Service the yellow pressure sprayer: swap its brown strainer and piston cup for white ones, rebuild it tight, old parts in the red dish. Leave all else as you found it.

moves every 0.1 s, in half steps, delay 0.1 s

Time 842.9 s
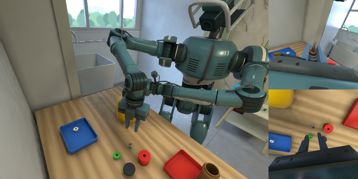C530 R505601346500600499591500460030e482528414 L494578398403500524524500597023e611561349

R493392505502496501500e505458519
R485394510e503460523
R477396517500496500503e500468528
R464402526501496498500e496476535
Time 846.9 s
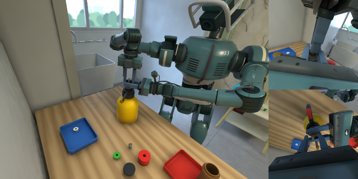C530 R499575398500600500597500476033e475541466 L495578398403500524524500597023e611561349

R501498503
R501506503
R501510503
hold
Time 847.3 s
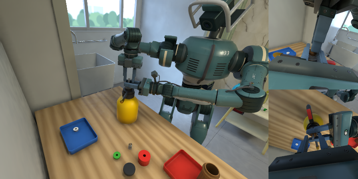C530 R499575398500600500597500476033e475541466 L495578398403500524524500597023e611561349

hold
hold
R500496500
R500490500
R499492497
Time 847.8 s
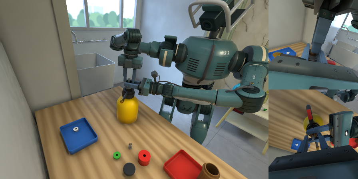C530 R500575399500600500597500476033e475541466 L495578398403500524524500597023e611561349

R499498495
R499506495
R499510497
hold
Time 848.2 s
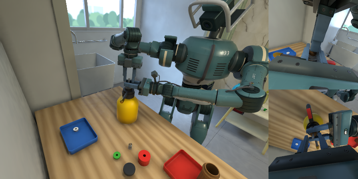C530 R499575398500600500597500476033e475540465 L495578398403500524524500597023e611561349

hold
R500502500
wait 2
R500496500
R500492500
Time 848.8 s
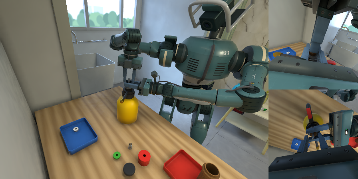C530 R499575398499600500597501476033e475541466 L495579398403501524524500597023e611561349

R500492504
R502498508
R503506506
R501510503
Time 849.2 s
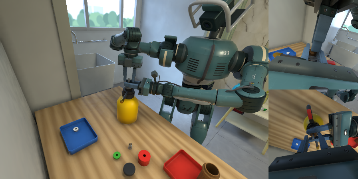C530 R500575399500600500597500476033e475541466 L495578398403500524524500597023e611561349

hold
hold
R500498500
R500492500
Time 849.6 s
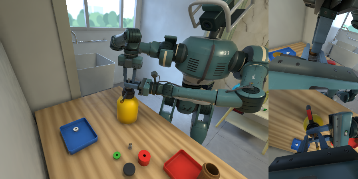C530 R500575399500600500597500476033e475542466 L495579398403500524524500597023e611561350

R499492495
R497498489
R498506492
R498510496
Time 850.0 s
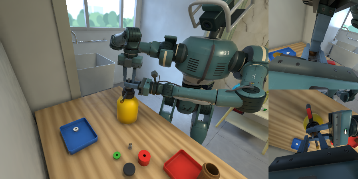C530 R499575397500600500597500476033e475540465 L495578398403500524524500597023e611561349

R500508500
R500504500
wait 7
R500498500
R500492500
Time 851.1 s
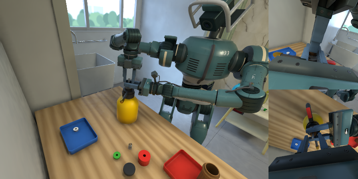C530 R499575397500600500597500476033e475541465 L495579398403500524524500597023e611561349

R499492502
R500496504
hold
hold
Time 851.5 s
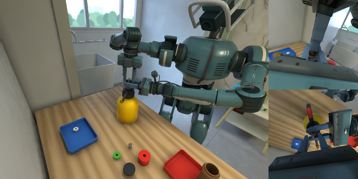C530 R499574398500600500597500476033e475540465 L495578398403500524524500597023e611561349

R500504500
R500508500
R500510500
R500508500
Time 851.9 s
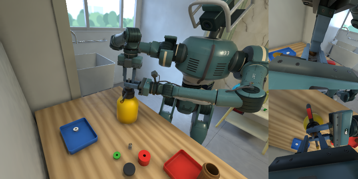C530 R499575398500600500597500476033e475541466 L495578398403500524524500597023e611561349

hold
R500502500
hold
hold
hold
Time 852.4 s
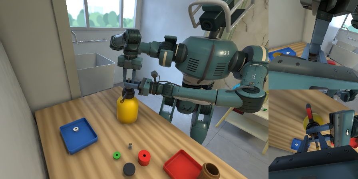C530 R499576398500600500597500476033e475541466 L495578398403500524524500597023e611561349

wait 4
R500514500
R500524500500500500495
R500520500
R500508500500500500495
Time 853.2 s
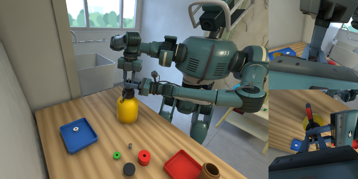C530 R499579398500600500597500476028e475542466 L495578398403500524524500597023e611561349

hold
R500500500500500500495
hold
R500500500500500500495
hold
R500500500500500500504
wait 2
L500500500500498500517
hold
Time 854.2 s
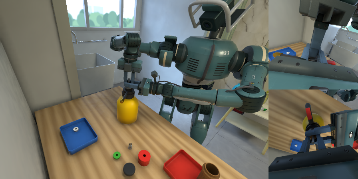C530 R499580398500600500597500476023e475542467 L494578398403500524524500597023e611561349

L500500500500500500500
hold
L500500500
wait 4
R500452500
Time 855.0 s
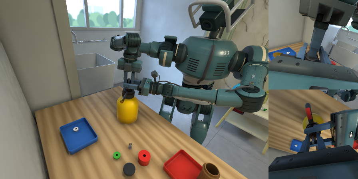C530 R499580398500600500597500476023e475542467 L495578398403500524524500597040e611560350

R500406500
R503390495500494500500
R509402484502488501500e499438465 L505500499
R522454453502484501500e502430453 L535502490
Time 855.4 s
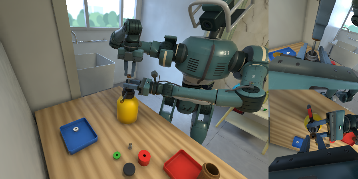C530 R499564397500600499597500478023e475537463 L495578398403500524524500597040e611560350

R538508422500484500500e505432438 L569506480
R546542409501484498500 L582520478
R546552409500484500500 L574538480
R546556411498484499500 L556558486e554550487
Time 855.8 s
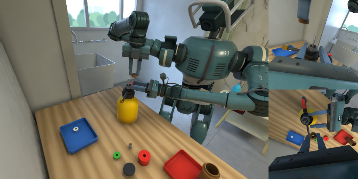C530 R506561384500600501599501489023e476522450 L506580395403500524524500597040e620560343

R550554413498484499500 L540570491e544562500
R554554414498484499500 L521550496e525544505
R558556416498484499500
R562556420498484499500 L500502500
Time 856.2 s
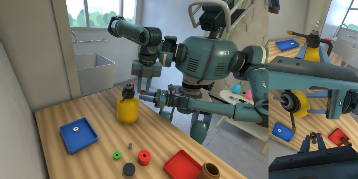C530 R516573365499600501600501500023e480515430 L516592393403500524524500597040e630571342

R566556425498484499500
R570554430498484499500e546506409
R576554433498484499500e551510412
R580554437498484499500e554518414
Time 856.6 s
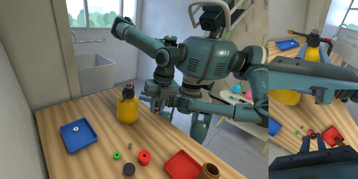C530 R530584349499600501599501512023e489515409 L516593393403500524524500597040e630571342

R581556440498484499500e558524418
R583554444498484499500e563528423
R583556444498484499500e567534428
R578562448498486499500e568540433
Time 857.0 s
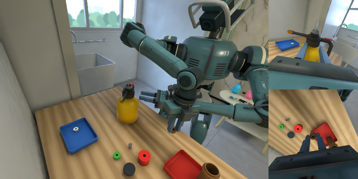C530 R547595336499600501597501523023e502520391 L516593393403500524524500597040e630571342

R567574456498486499500
R544592472498484499500
R519598488500484500500
R504566498
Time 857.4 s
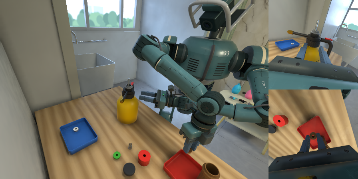C530 R561611327499600500594501534023e514530379 L516592393403500524524500597040e630571342

R500524500498498499500
hold
hold
hold
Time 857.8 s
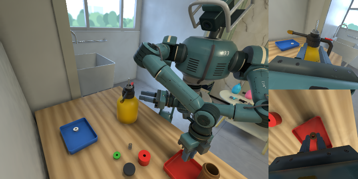C530 R561619326500600500593501537023e515535377 L516592393403500524524500597040e630571342

hold
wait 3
R493544500500488500500
R490582501500478500500
R492570502500484500500
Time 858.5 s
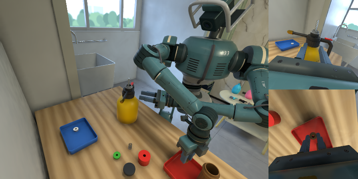C530 R560625326500600500590500543023e515537377 L516592393403500524524500597040e630571342

R497532501500494500500
R500514500
R500512500
R500508500
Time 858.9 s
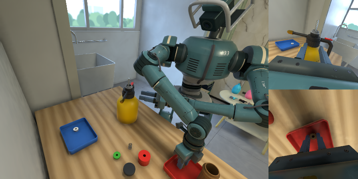C530 R559633326500600500588500547023e516543376 L516592393403500524524500597040e630571342

hold
hold
R500504500500500500512
hold
hold
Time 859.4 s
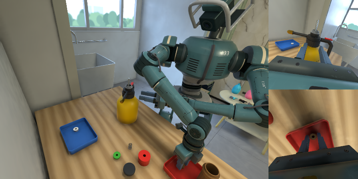C530 R559633326499600500588500547032e516544376 L516593393403500524524500597040e630571342

hold
hold
hold
Le494490499
Re503494499 Le484468495
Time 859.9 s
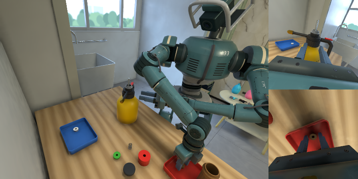C530 R559633326500600500588500547035e516544376 L516592393403500524524500597040e630571342

Le475452495
Le471446497
Le475452499
hold
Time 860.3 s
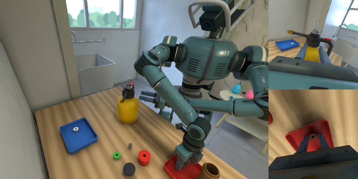C530 R559633326500600500588500547035e517543376 L516592393403500524524500597040e625562341

hold
hold
R500456500500516500500
R493414500500532500503
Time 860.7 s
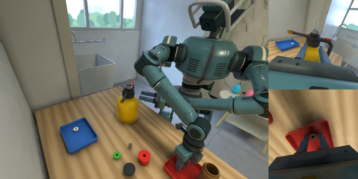C530 R559633326499600500589500546035e517543376 L516592393403500524524500597040e624559341

R468408503500538500500
R440432507501540498500
R414464508501540498500e449470537
R401490512500538500500
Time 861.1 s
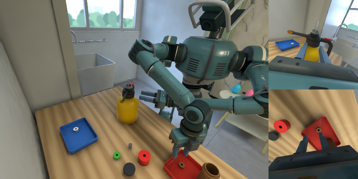C530 R551615327500600500598500519038e510533381 L516592393403500524524500597040e624559341

R395506514502538501500
R395508511500538500503
R394510513500538500500
R394510515500538500500e459504539
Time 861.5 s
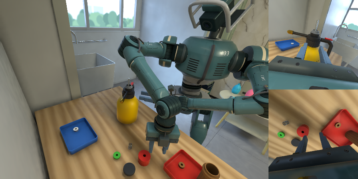C530 R528616330500600500600500490041e498532390 L516592393403500524524500597040e624559341

R396510516502538501500e465498540
R397508519502540501500e465508540
R396508524500540500500e459520551
R397508526499538502500e461522552
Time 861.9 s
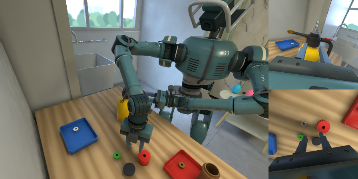C530 R506618334501600501592500462041e490533399 L516592393403500524524500597040e624559341

R398508529499538502500e469514547
R400508533502538501500
R400508537502538501500
R401508540500538500500
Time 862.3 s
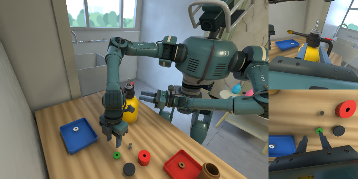C530 R484620341500600500578500438041e483536409 L516592393403500524524500597040e624559341

R403508544500538500500
R405508545500538500500
R407510546499540502500
R407510550499540502500
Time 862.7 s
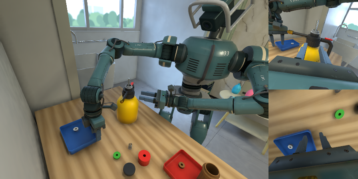C530 R464622350501600500557500418041e478539417 L516592393403500524524500597040e624559341

R407508550500538500500
R407508550502538501500
R408508551502538501500
R415508548500540500500
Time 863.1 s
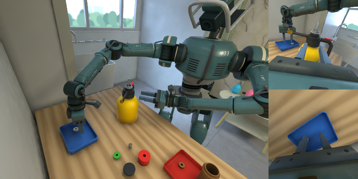C530 R444623361500600500531500405041e476542423 L516592393403500524524500597040e624559341

R446504529499554502500
R482502508499568502500
R498500499502572501500
R501500498500574500500
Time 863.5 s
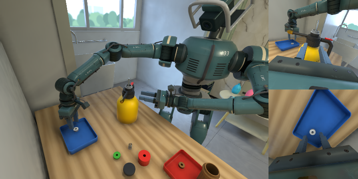C530 R434624366500600500488500401041e476545424 L516592393403500524524500597040e624559341

R501500498500574500500
R500500500500570500500
R501500498500544500500
R500500500
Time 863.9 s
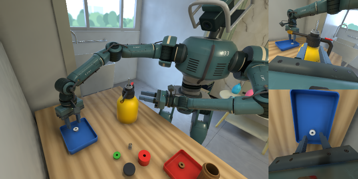C530 R434624366501600500441500419041e476545423 L516592393403500524524500597040e624559341

R500500500500502500500
hold
hold
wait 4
R502524504
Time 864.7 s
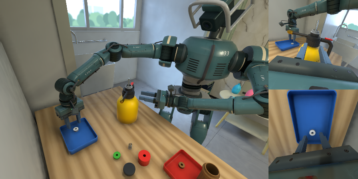C530 R434624366501600500439500421041e476545423 L516592393403500524524500597040e624559341

R506548506
R504546505
R502530501
R500514500
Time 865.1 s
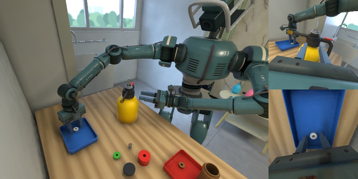C530 R435632367501600500439500421041e477548422 L516592393403500524524500597040e624559341

hold
hold
R500500500500500500495
hold
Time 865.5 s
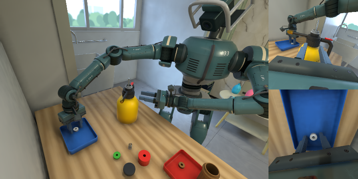C530 R435633367501600500439500421040e477549422 L516592393403500524524500597040e624559341

R500500500500500500495
hold
R500500500500500500495
hold
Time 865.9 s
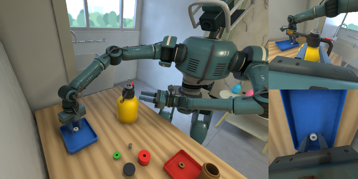C530 R435633367501600500439500421027e477549422 L516592393403500524524500597040e624559341

R500500500500500500495
hold
R500500500500500500495
hold
R500500500500500500495
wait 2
R500454500 L489462503
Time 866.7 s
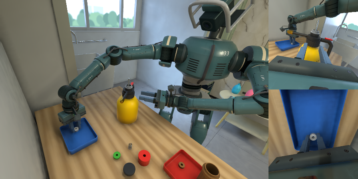C530 R435633367501600500439500421023e477549422 L516592393403500524524500597040e624559341

R503410502499502502500 L475426507e477444503
R523396513500516500500 L463424513e466438511
R543410525500528500500 L454446515500500500503e462456518
R557420533500534500500 L446470513
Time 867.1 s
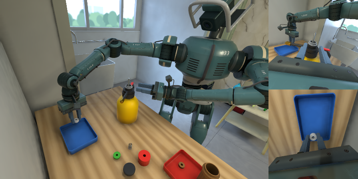C530 R438616369500600500433500426023e475541429 L510580395403500524524500597041e620550342

R568428539500534500500 L444488514
R574430540501534498500 L443496515
R574432540501536498500 L448498514
R573432542501536498500 L467500509
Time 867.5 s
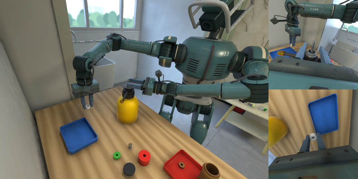C530 R453601377500600499417499445023e473537447 L497577398403500524524500597043e611549347

R575432543501536498500
R576432541501534498500
R576432541501534498500
R573434542501536498500
